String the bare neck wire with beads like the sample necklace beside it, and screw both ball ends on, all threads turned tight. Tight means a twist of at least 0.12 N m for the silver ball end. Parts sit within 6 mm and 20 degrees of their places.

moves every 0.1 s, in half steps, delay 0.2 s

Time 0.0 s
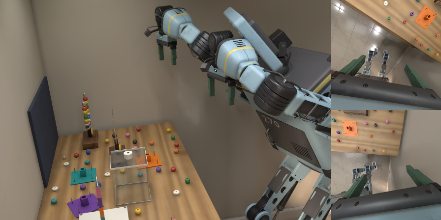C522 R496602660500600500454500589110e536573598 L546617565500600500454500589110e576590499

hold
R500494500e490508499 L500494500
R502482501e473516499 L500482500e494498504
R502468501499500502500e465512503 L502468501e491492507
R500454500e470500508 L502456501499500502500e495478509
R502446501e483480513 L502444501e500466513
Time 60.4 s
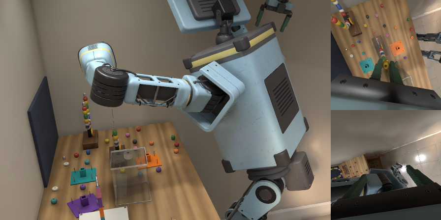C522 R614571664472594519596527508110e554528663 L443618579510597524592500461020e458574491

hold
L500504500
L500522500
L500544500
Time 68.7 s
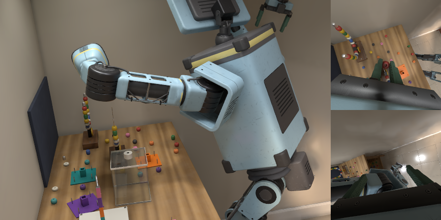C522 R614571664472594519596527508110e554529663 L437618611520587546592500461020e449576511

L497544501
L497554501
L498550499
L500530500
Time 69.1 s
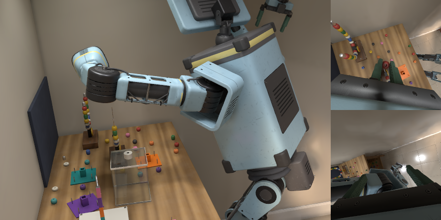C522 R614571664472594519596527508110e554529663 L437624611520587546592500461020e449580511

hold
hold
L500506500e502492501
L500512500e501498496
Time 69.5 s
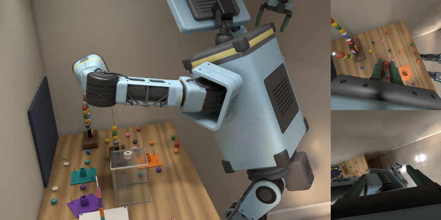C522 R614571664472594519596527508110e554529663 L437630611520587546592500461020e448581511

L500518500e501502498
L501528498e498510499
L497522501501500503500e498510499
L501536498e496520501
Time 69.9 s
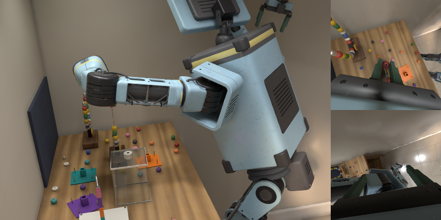C522 R614571664471594519596527508110e554528663 L437632611520586546592500461020e449581511

L500514500e499504502
hold
hold
L500504500
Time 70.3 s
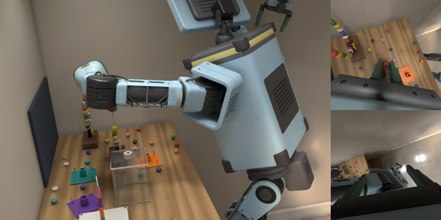C522 R614571664472594519596527508110e554528663 L437637611519587546592501461020e448583511

L499498502500500500517
L500498500
hold
hold
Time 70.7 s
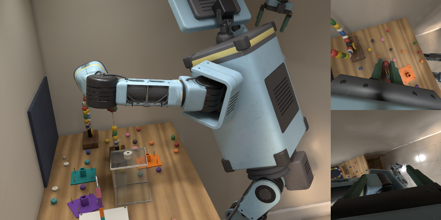C522 R614571664472594519596527508110e554528663 L437638611519587546592500461027e448583511

L498496499500498500500
L489476496500492500500
L474460491500484500500
L445474477500476500500
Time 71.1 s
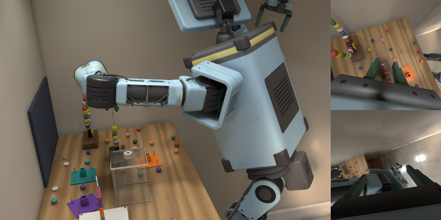C522 R614571664472594519596527508110e554528663 L436637611519587546593500462037e448582511

L415502464500472500500
L406532459500472500500
L409552462500472500500
L417564465500470500500
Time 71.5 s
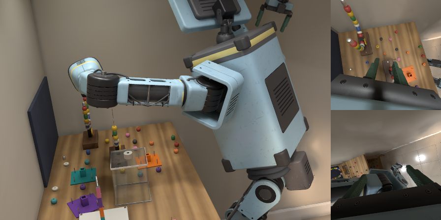C522 R614571664472594519596527508110e554528663 L422633605510587549598500480037e449583507

L423572467500470500500
L428578469500472500500
L431582472499472502500
L435586473499470502500
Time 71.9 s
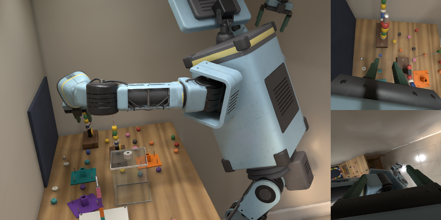C522 R614571664472594519596527508110e554528663 L404648598499587550600500502037e448590507

L441588475500470500500
L447592477500472500500e495536520
L452592479499472502500e493536525
L464574483499478502500e497532520
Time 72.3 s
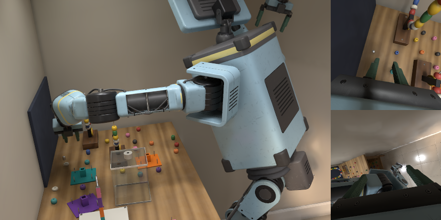C522 R614571664472594519596527508110e554528663 L391667592489587549597500523037e447599511

L476546490501484503500
L489526494
L498508499500498500500
hold
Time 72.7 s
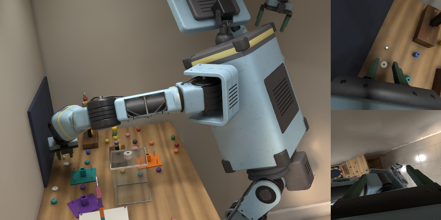C522 R614571664472594519596527508110e554529663 L384682589481587546593500538037e446604514

hold
L501512503
L501524503
L500526500
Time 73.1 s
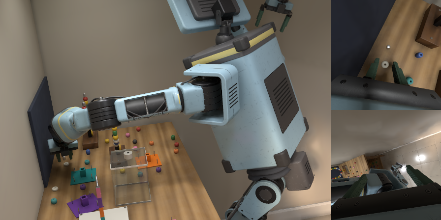C522 R614571664472594519596527508110e554529663 L383682589481586546593500538037e446605515

L500520500
L500512500
hold
hold
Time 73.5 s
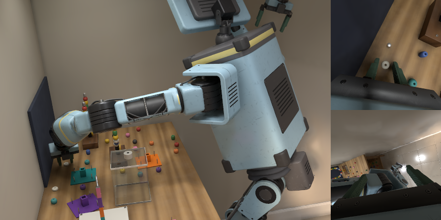C522 R614571664472594519596527508110e554529663 L384687589481587546593500538037e446607516

hold
L500500500500500500463
hold
hold
hold
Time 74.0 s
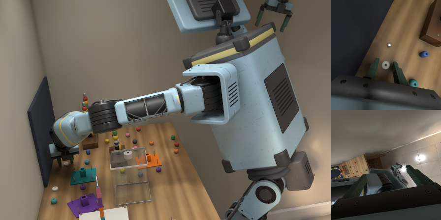C522 R614571664472594519596527508110e554529663 L384687589481586546593500538026e446607516

L506488502500504500500
L516466508500510500500
L529444514500516500500
L544430520498522499500
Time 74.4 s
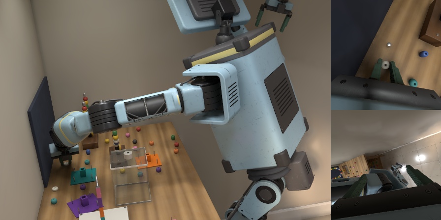C522 R614571664472594519596527508110e554529663 L385685590482586547593500536022e446605515

L553422523500526500500
L553420523501526498500
L553420523501526498500
L553420525500526500500
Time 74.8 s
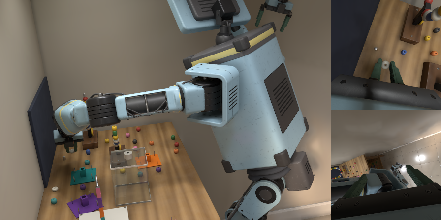C522 R614571664472594519596527508110e554529663 L394670594490587549598501520022e447597509

L553420525500526500500
L553420523501526498500
L555420523501524498500e505462498
L557422524498524499500
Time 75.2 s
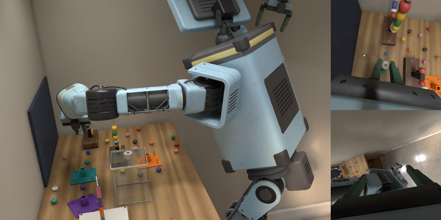C522 R614571664472594519596527508110e554529663 L406652599499587550600501500022e448590507

L561426525498526499500
L564432529501526498500
L570442531501526498500
L577458533500526500500
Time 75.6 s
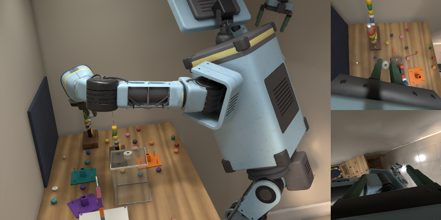C522 R614571664472594519596527508110e554528663 L419635604509587549598500481022e449582508

L570480531500522500500
L552506522500516500500
L530516512501510498500
L511510504
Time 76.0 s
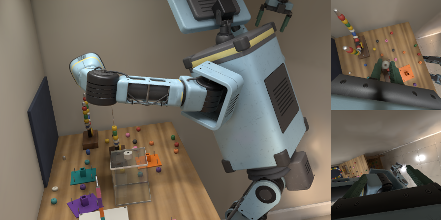C522 R614571664472594519596527508110e554528663 L435628610517587546593500464022e449580511

hold
hold
hold
L498508499
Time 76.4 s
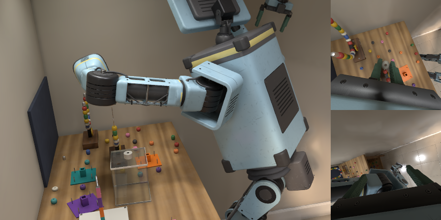C522 R614571664472594519596527508110e554528663 L437630611520587546592500461022e448581511

L498514499
L498520499
L498522499
L500522500
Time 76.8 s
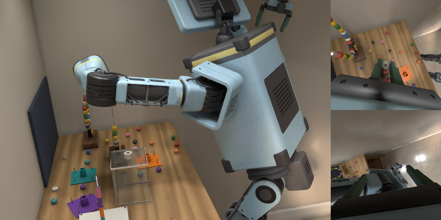C522 R614571664472594519596527508110e554528663 L437632611519587546592500461022e448582511

L500518500
hold
hold
hold
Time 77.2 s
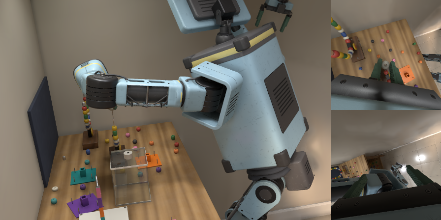C522 R614571664472594519596527508110e554528663 L437636611520587546592500461022e448583511

L500500500499500502515
hold
hold
hold
L496486501501498498500
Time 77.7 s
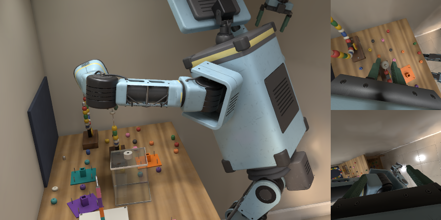C522 R614571664472594519596527508110e554528663 L437636611519587546592500461037e448583511

L487462500501494498500
L462466500500490500500
L430498499500488500500
L414536498500486500500e493516519
